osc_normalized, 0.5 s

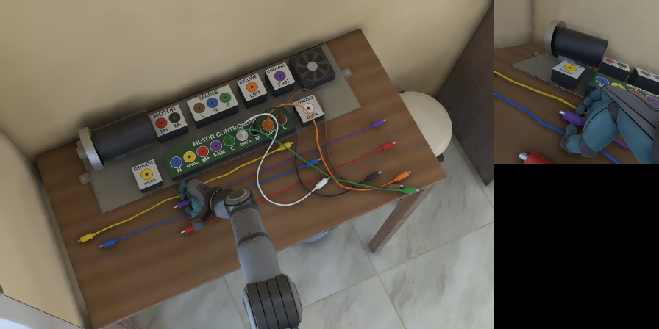R 614 34 -1, 1 50 -87, 100 -1 0, 10, tips 15 23 91, 15 56 91, 5 36 62. Base. Camera 153 65 1424, 32 -14 -94, -41 -91 -1

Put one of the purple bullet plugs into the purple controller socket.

[0.000, 0.000, 0.000, 0.000, 0.000, 0.000, 0.93, 0.003, 0.031, -0.001, 0.000, -0.030, 0.001, 0.000, 0.000, 0.000, 0.000, 0.000, 0.000]
